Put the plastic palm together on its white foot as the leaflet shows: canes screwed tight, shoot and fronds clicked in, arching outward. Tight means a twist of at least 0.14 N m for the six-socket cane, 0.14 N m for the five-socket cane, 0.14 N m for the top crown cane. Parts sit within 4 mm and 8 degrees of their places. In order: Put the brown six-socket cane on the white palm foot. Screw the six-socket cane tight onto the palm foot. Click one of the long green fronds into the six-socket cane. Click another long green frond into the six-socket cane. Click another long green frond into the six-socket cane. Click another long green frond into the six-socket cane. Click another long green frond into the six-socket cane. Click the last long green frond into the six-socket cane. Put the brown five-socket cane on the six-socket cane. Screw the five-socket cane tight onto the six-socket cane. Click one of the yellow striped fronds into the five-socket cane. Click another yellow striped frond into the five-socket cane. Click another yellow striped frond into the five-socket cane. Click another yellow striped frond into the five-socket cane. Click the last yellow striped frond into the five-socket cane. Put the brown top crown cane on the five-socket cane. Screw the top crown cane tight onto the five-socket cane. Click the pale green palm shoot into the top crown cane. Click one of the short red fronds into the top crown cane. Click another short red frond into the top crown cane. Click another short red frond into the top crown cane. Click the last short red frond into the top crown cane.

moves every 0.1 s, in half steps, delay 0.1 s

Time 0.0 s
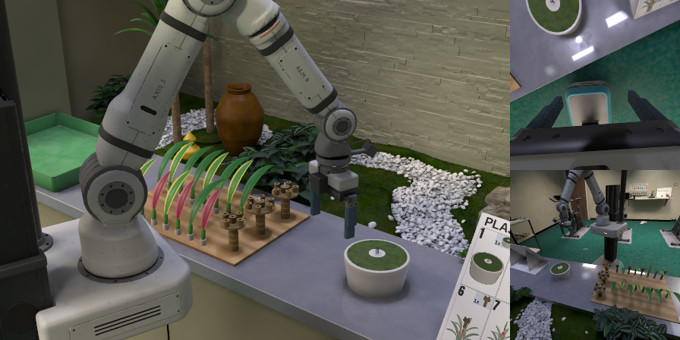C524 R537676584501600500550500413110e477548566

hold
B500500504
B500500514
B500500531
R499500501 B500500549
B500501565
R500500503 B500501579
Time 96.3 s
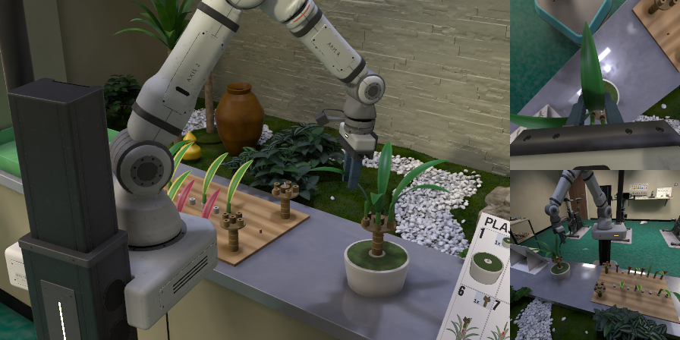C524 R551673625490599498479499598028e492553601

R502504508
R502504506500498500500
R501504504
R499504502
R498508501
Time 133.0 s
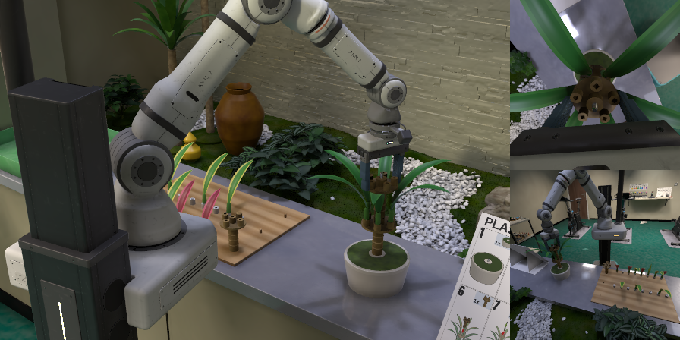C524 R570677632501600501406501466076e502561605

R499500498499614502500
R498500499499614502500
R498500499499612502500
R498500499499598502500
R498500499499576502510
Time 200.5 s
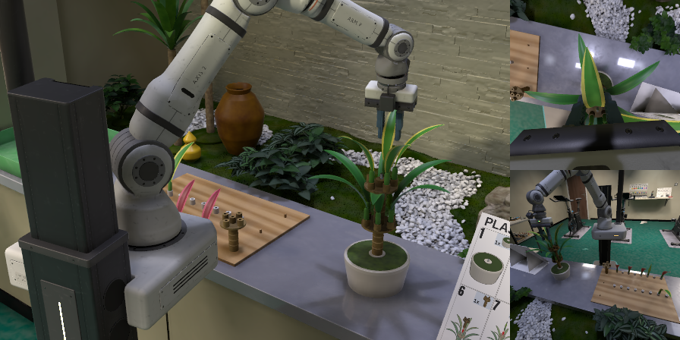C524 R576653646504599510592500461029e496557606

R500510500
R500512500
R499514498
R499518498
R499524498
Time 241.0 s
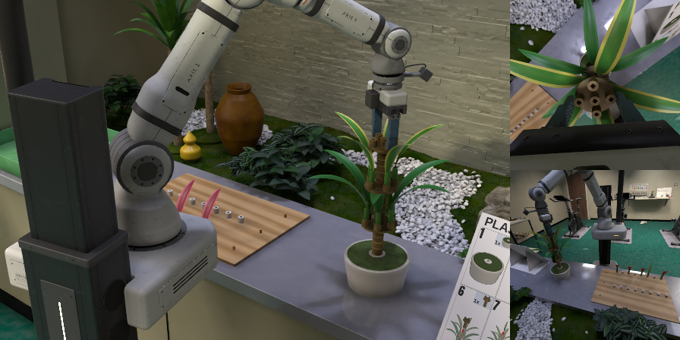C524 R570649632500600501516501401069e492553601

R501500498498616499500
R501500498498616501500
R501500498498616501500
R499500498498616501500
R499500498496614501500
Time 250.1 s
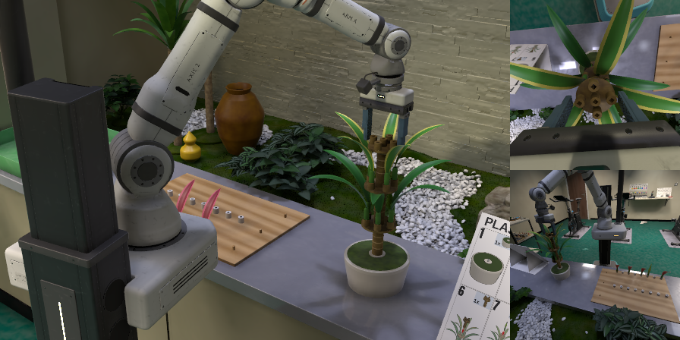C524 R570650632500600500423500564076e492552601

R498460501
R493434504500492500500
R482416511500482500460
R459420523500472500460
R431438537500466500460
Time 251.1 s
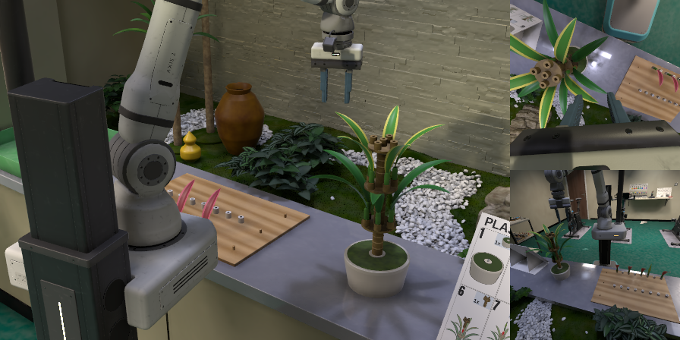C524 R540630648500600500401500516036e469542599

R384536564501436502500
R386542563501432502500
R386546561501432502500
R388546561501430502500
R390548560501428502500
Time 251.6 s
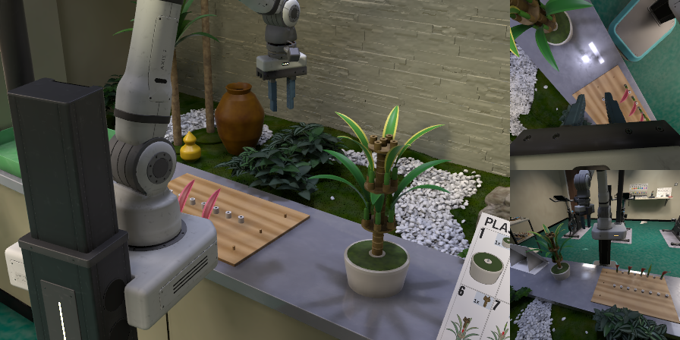C524 R510641664501600500409500458032e458539601

R390552560501428502500
R392554560501428502500
R391556558502428501500
R391558558502428501500
R391560558501430502500
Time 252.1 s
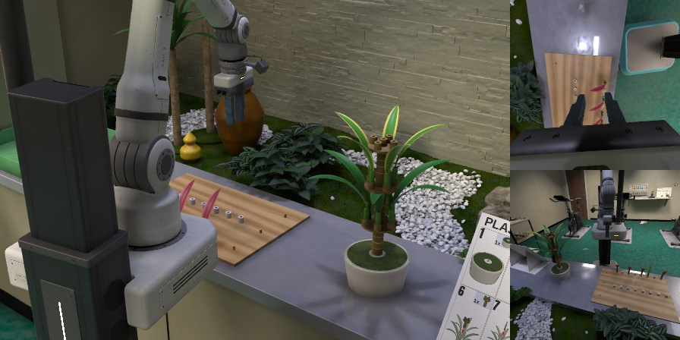C524 R482654680501600500454500411032e453541609

R394560559501430502500
R394562559501430502500
R394564559501432502500
R394566559501434502500
R394566559501436502500
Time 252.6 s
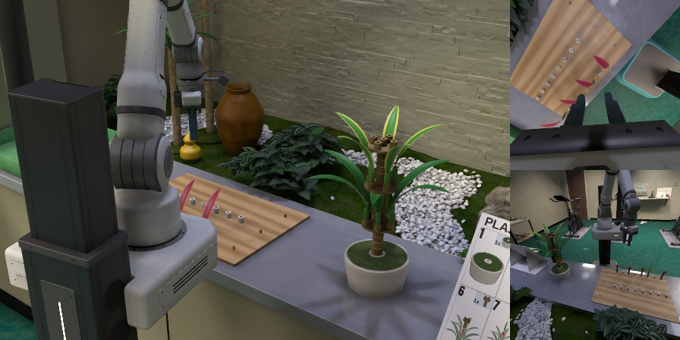C524 R453670695501600499515499401032e446547626

R394568559501438502500
R396570559502442501500
R399572556502448501500
R402570553501452502500
R417562545501462502500
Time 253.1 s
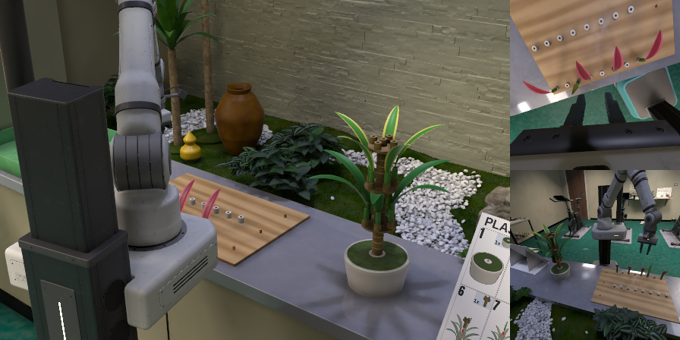C524 R426688710500600500563500422032e434559645

R436554538501472502500
R459540525502480501500
R475530515502488499500
R487514507500494500500
hold
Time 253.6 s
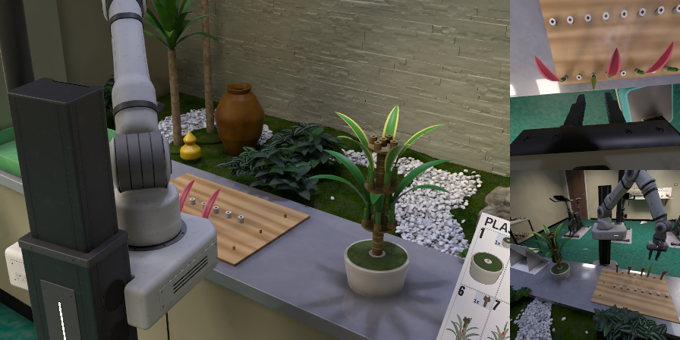C524 R413699717501600500577500437032e425571655

R500500500
hold
R500502500
R500516500
R500536500
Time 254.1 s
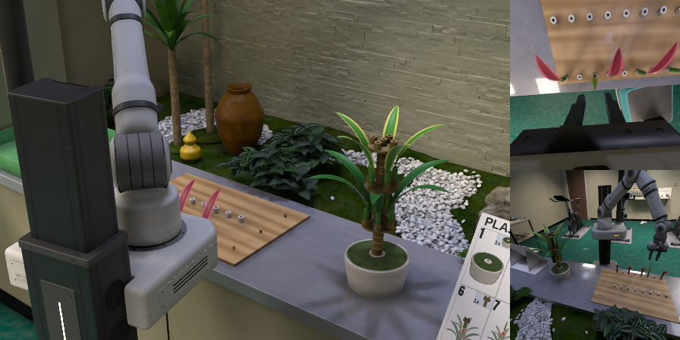C524 R413700717500600500578500437032e425572656

R500562500
R500580500
R498582501502502501500
R498574501
R500558500
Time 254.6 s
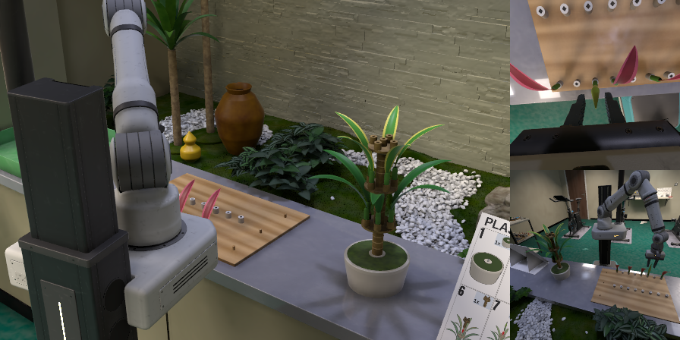C524 R413717717500600500577500436032e423582663

R500546500
R500532500
R500520500
hold
hold
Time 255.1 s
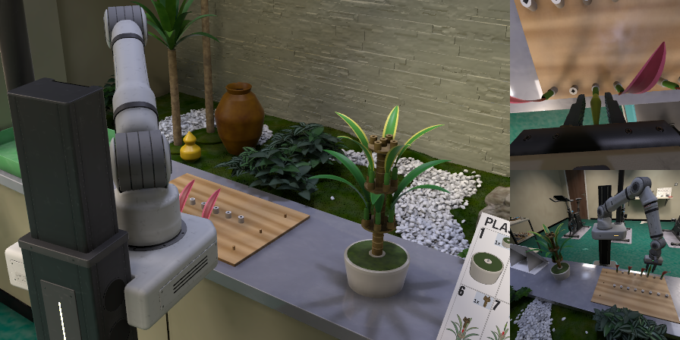C524 R413727717500600500577501436032e423590668

R500500500500500500468
hold
hold
hold
hold
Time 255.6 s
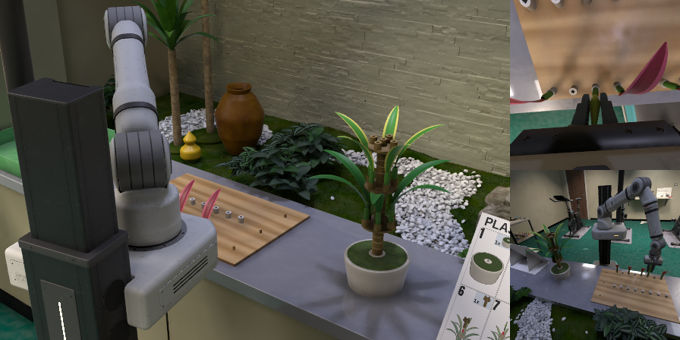C524 R413727717500600500577501436016e423590668

hold
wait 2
R500480500
R500458500
R501426498
R507404494
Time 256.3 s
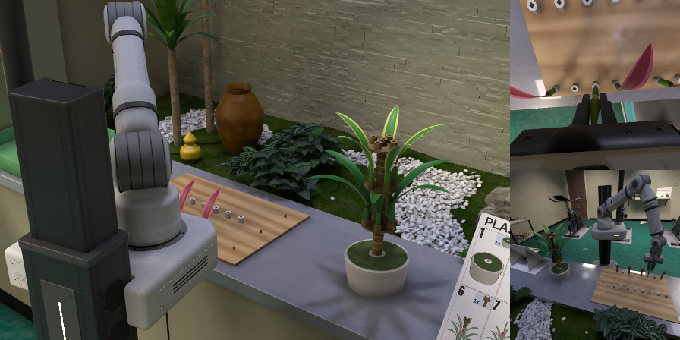C524 R413721717500600501577501436016e423587666

R525390479
R546388463
R567396449
R580406442
R589416437
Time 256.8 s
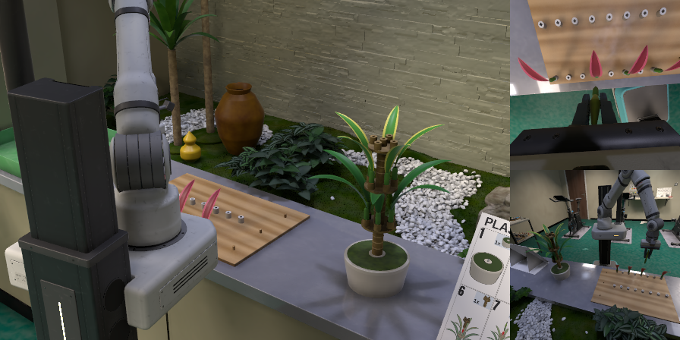C524 R424694709499600501577501436016e430566651

R594422434
R599428430
R601434430
R604438431
R606440431500498500500
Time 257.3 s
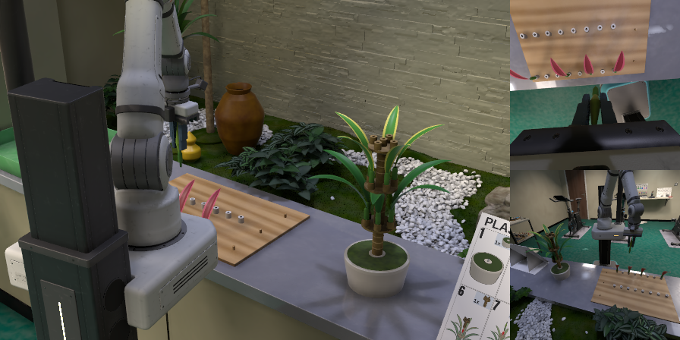C524 R449674691499600501577501436016e443549630

R606442433
R608444432
R611446433
R613448433
R613448435
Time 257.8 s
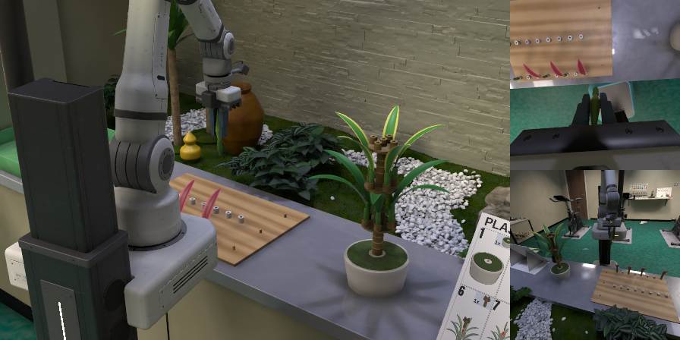C524 R477659673499600502578502437016e450540609

R613450435
R616452436498500501500
R618454438
R618456440
R620458439499500498500
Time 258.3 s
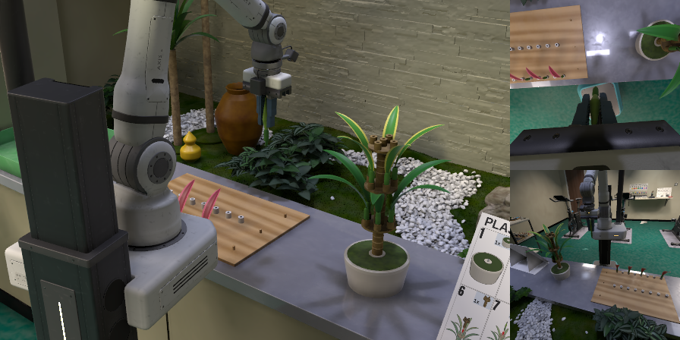C524 R507646656498600502578503437016e454538598

R623460441
R624462444
R624464446
R627464448500500500500
R626468454
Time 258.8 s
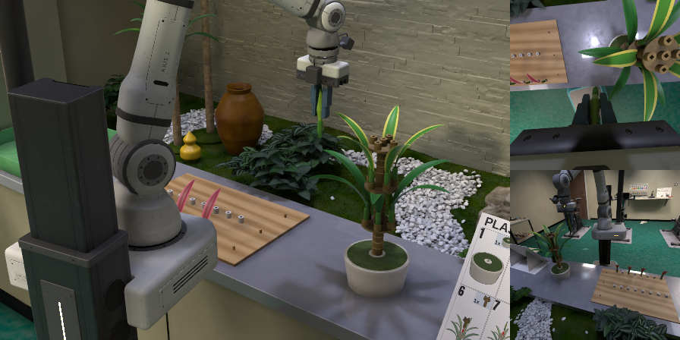C524 R538636641498600502578502437016e464540596

R622474461
R606482472
R587490483
R562498498
R539504506
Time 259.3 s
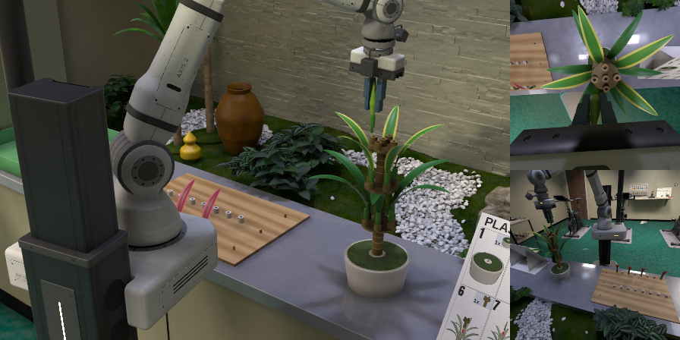C524 R565630633498600502578503437016e482547598

R519504507
R505502503
hold
hold
hold
R503502495
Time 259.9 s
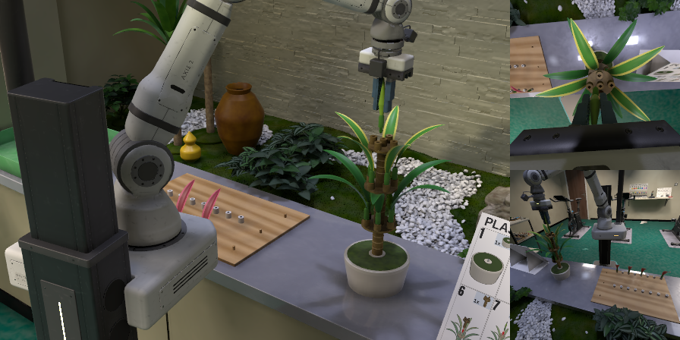C524 R568631634498600502578502437016e486549599

R504504493
R506504490
R504506491
R504506493
R503506495
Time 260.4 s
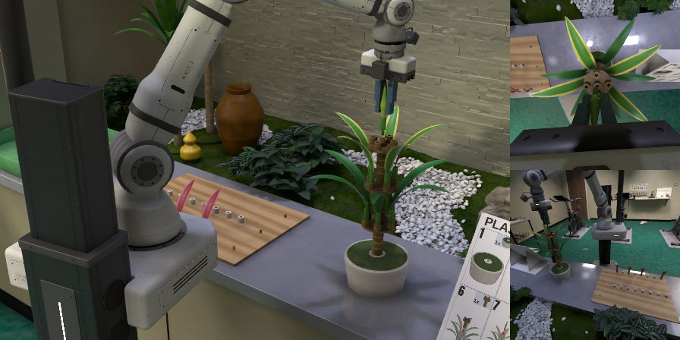C524 R569632633498600502578502437016e487549599

R503506497
R501508498
R499510498
R500512500
R500512500
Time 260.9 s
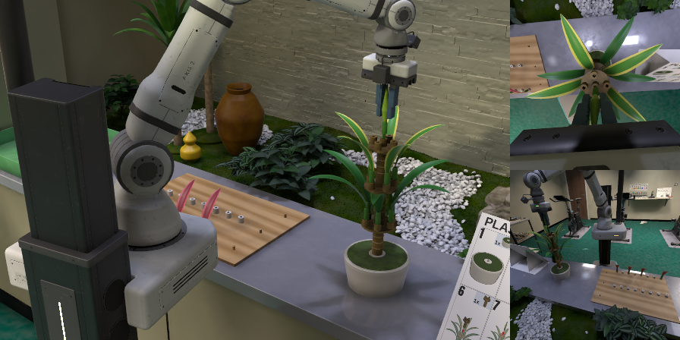C524 R570634632498600502578502437016e488550599

R499512498
R499512498
R500512500
R500512500
R500514500
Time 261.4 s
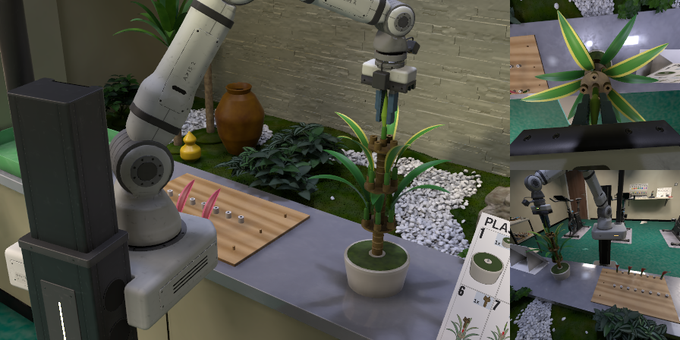C524 R570637632498600502578503437016e489550599

R500518500
R500522500
R500526500
R499532498
R502502499
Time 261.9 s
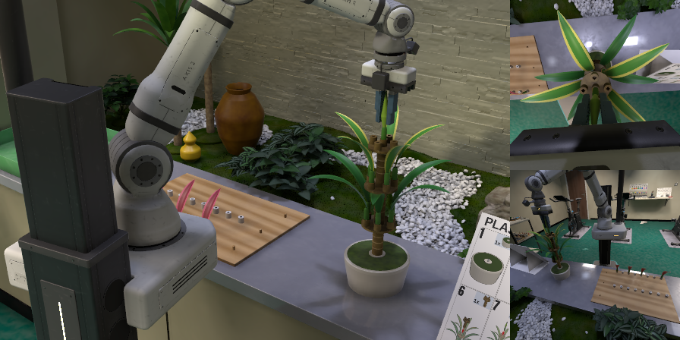C524 R570638632499600502578502437016e489550599

hold
hold
hold
hold
hold
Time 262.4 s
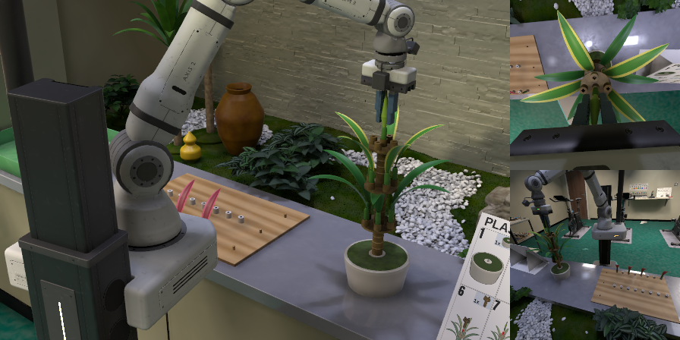C524 R570638632498600502578502437016e489551599

R499496498
R499492498
hold
hold
R499496498
R499498498
R499500498
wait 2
R500500500500500500523
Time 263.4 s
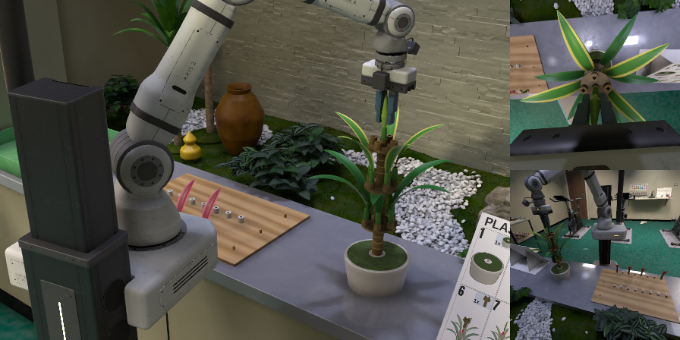C524 R570637632498600502578502437016e489550599

hold
hold
hold
hold
hold
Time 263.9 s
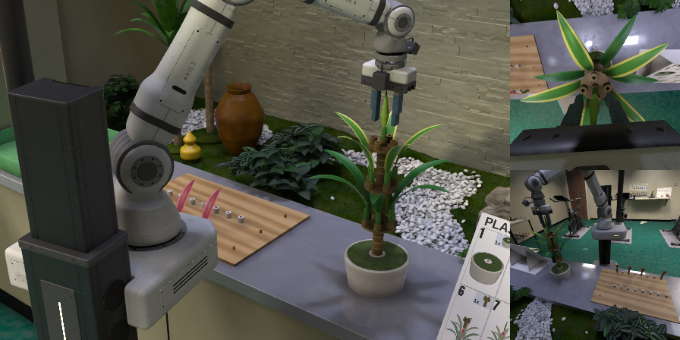C524 R570637632498600502578502437039e489550599

R500490500
R500472500
R499446498
R499416498
R496396501
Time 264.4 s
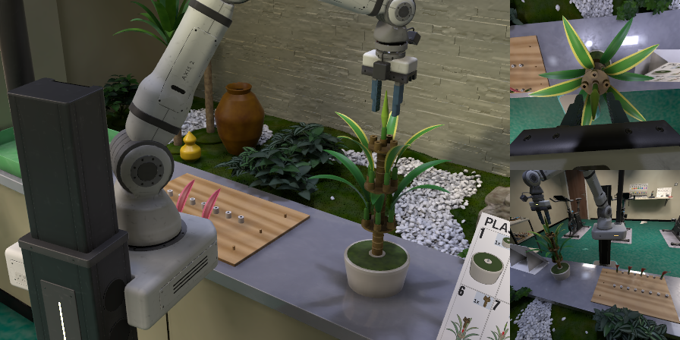C524 R570630632498600502578502437039e487549599

R493388504
R478400510
R458424520
R433458534
R408490545
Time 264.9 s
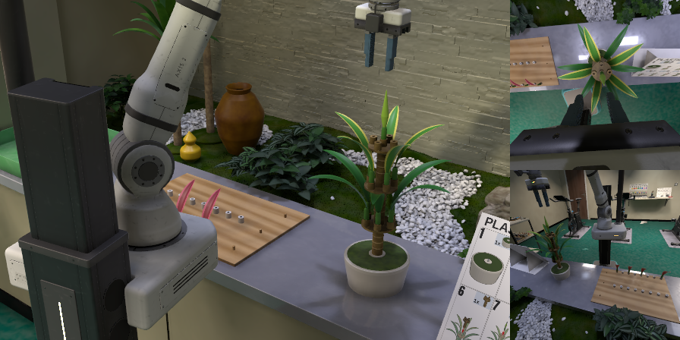C524 R564605635499600502578502437039e480546597

R394518551
R390538552
R392554553500500500500
R394564553
R395570550500500500500
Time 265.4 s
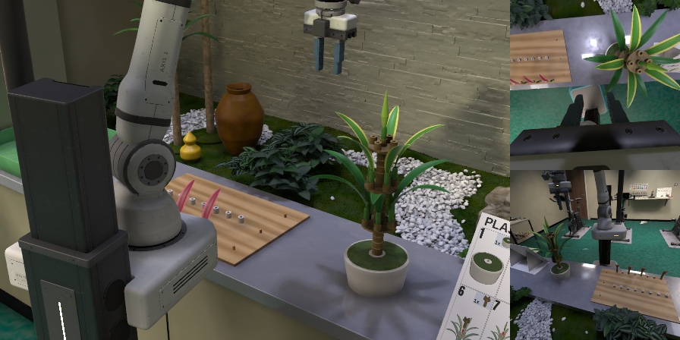C524 R536614649499600501578502437039e463540596

R399574548
R403578546
R405582546
R407584545500500500500
R408586545
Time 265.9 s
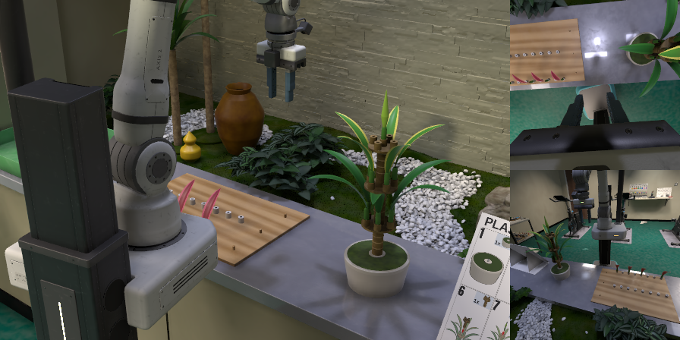C524 R510634661499600501578501437039e455538596

R410590544
R412592544
R414594543500500500500
R416598541
R420600540
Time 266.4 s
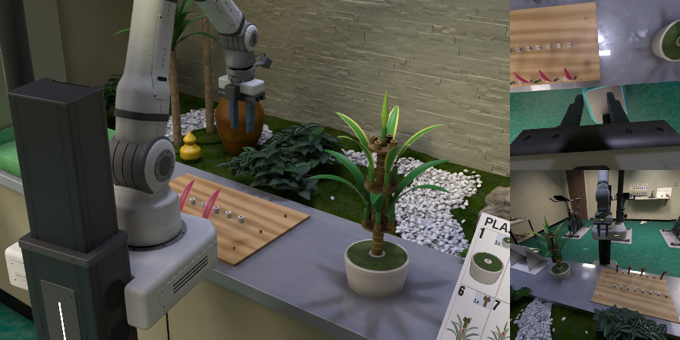C524 R487658673500600500578500437039e454540607

R423604539
R429604535
R436604531
R449596526
R464584520
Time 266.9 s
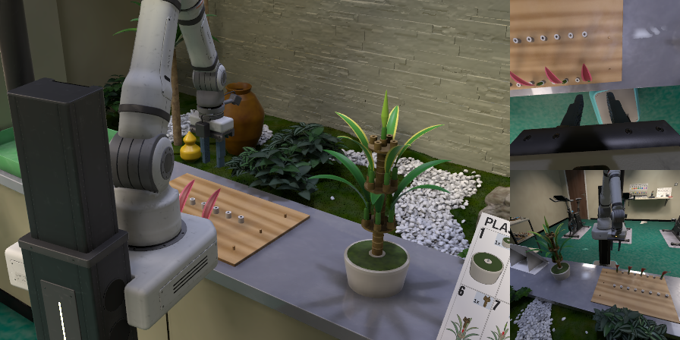C524 R468685682500600500578500437039e454549628

R479566514
R489546507
R497526503
R498510501500500500500
R500502500
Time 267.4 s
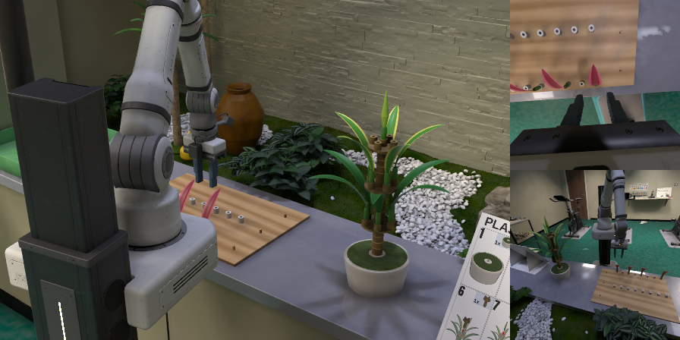C524 R464699684500600500578500437039e454558641

hold
hold
R500514500
R500530500
R502552501
R502566501
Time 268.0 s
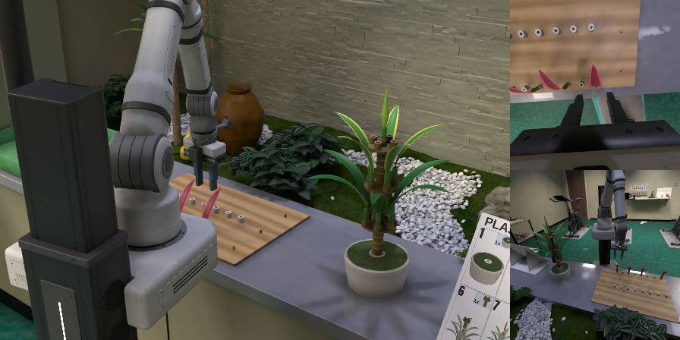C524 R464702684500600500578500437039e454560644

R500568500
R500560500
R500548500
R500538500
R499526498
